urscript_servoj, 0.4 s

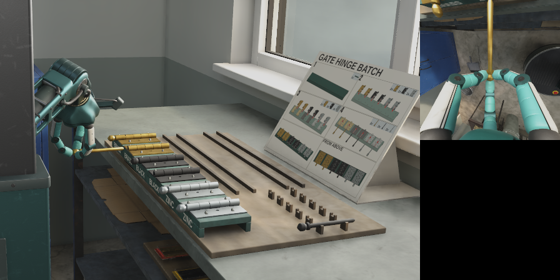R joints 50 0 117 27 -62 162, 407 -259 55, 37 -3 -93, -81 48 -34, 9, tips 0 -13 151, 12 7 151, -11 6 151. Torso joints 725. Base. Camera -1002 5 476, 89 -37 -26, -38 -93 5
servoj([0.8722, 0.0029, 2.0371, 0.4753, -1.0886, 2.8318])
rq_move(239)
set_thumb([0.000, -0.013, 0.151])
set_index([0.012, 0.007, 0.151])
set_middle([-0.011, 0.006, 0.151])
set_torso([0.725])
set_base([0.000, 0.000, 0.0000])

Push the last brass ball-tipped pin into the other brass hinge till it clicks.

servoj([0.8867, 0.0196, 2.0130, 0.4818, -1.0780, 2.8171])
rq_move(237)
set_thumb([0.000, 0.008, 0.138])
set_index([-0.015, -0.009, 0.131])
set_middle([0.013, -0.008, 0.134])
